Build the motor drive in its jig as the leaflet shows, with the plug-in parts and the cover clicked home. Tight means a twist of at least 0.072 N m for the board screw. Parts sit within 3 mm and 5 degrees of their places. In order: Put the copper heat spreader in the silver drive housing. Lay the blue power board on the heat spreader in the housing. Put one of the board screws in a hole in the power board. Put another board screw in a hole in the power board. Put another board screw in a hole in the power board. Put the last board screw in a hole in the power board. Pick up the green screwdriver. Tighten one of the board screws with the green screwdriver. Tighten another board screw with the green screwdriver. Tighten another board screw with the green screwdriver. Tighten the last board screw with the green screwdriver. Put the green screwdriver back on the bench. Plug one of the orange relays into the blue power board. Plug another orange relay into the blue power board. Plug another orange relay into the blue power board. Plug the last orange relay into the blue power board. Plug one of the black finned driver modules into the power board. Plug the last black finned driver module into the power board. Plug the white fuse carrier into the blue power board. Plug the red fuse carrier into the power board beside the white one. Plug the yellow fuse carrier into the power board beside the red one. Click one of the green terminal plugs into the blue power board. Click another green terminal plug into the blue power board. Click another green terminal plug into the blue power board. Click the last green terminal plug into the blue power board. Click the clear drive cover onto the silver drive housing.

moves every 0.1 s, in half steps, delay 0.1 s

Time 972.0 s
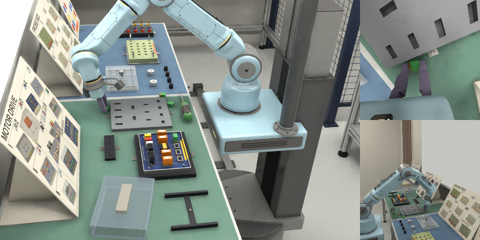C533 R443712589528596498493500400022e488616621

R504474498500496500500
R509470496500488500500
R525478492500470500500
R540490488502452499500
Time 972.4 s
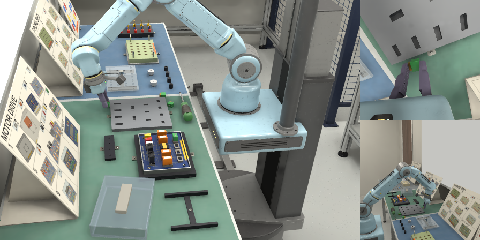C533 R445706589527596500500500400022e490613621

R552494485500436500500
R560494482500428500500
R558494483500428500500
R553496482502432499500
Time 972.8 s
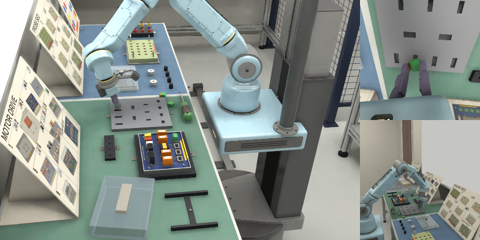C533 R456705585524596513548500412022e495608618

R540498488502450499500
R525502492500468500500
R511510495500484500500
R504516498500496500500e491508504
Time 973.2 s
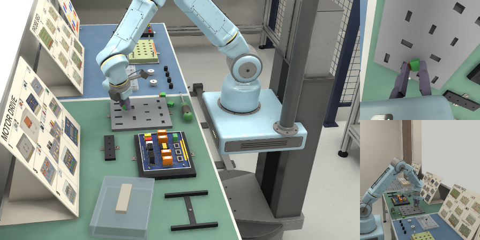C533 R464705583519596521573501432022e500605615

R500516500
R498512501
R500510500
R500510500
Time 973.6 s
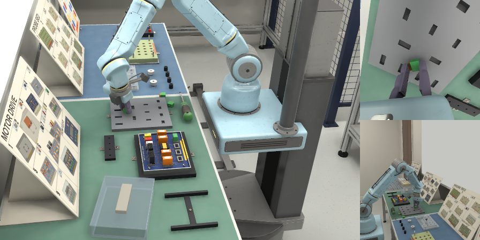C533 R464708582518596521574501433022e498606616

hold
R500502500
hold
hold
R500500500500500500510
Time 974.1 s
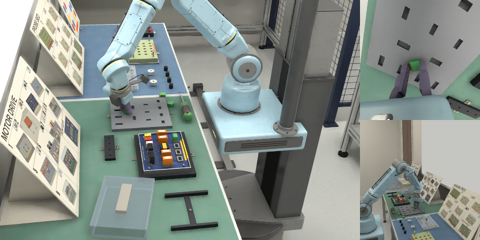C533 R464709582518596521574501433022e497607615

R500500500500500500506
hold
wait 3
R500494500
R502486499
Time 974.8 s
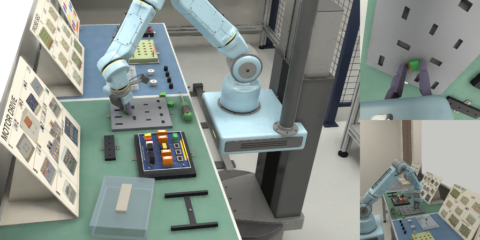C533 R464709582518596521574501433028e497607615

R504474498502496499500
R504468498504490498500
R506476500507478495500
R509488501513462490500
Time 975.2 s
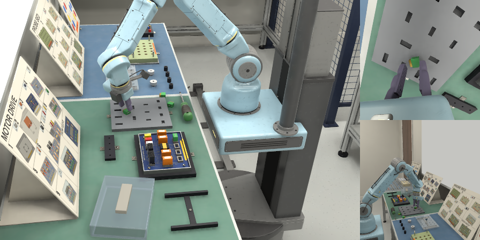C533 R465704582518596523577501436028e500604615

R510496502521446489500
R512498504526436489504
R512498504529432492500
R510498502531430496500
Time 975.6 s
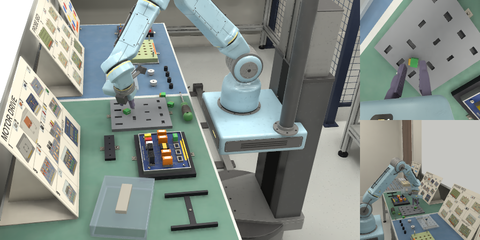C533 R467702583513590543595501469031e501605609

R509498501530430499500
R506496500529430503500
R506496498530432509500e529490464
R506496498529432512500
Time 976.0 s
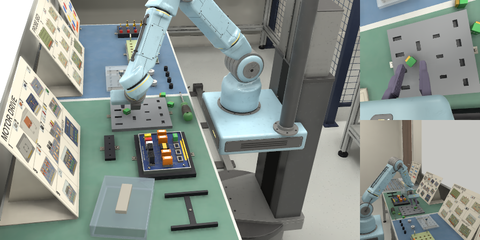C533 R469702583486577562598501522032e506604599

R505496496525436513500
R506496493521442515494
R504500494514456512500
R503504497508472508500
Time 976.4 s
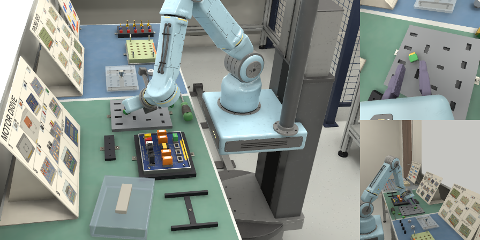C533 R470701582448561560576501565032e512601592

R500510500504488505500
R500514500501496502500
R500510500
hold
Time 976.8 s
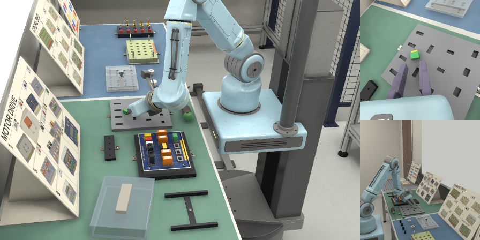C533 R470703581438557554566501575026e513602590

hold
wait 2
R496502502
R493506505502500499500
R489516509
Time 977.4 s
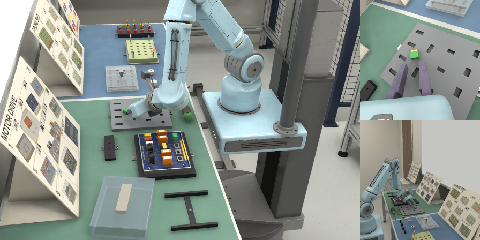C533 R470703581438557554566501575026e513602590

R484522513
R484520513
R489514509
R493508503
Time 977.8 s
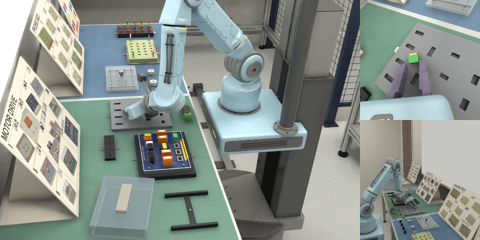C533 R467707584438557555567500575026e509605589

hold
hold
R500500500500498500474
hold
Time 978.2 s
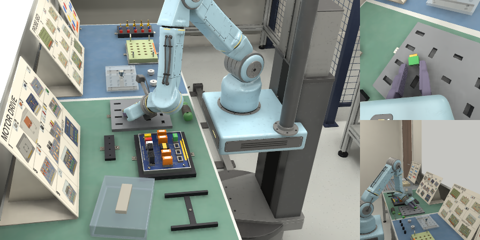C533 R466708584438557555567500575026e508606589

hold
hold
hold
hold
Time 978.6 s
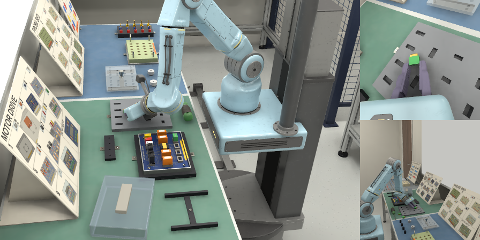C533 R466708584438557554566500575020e508606589

hold
hold
R500492500
R500482500
R500460500e518474523
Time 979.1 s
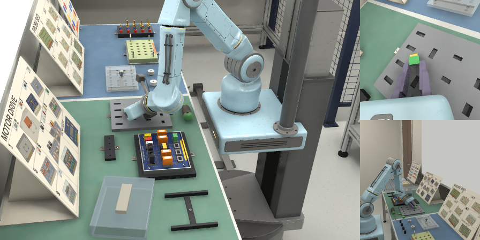C533 R466707584438556554566500575020e509605590

R501440497497500499500
R507424491493496494500
R514424477489490485500
R528446458479480470500
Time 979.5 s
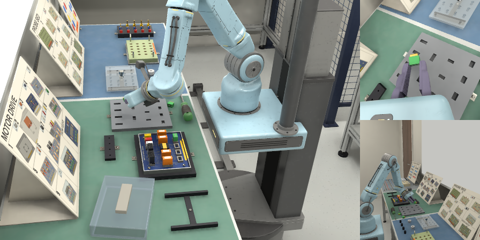C533 R466695583438559552565501576020e517597597

R541470437470472454500
R552490427466466445500
R556502421467464440500
R557504422472464438500
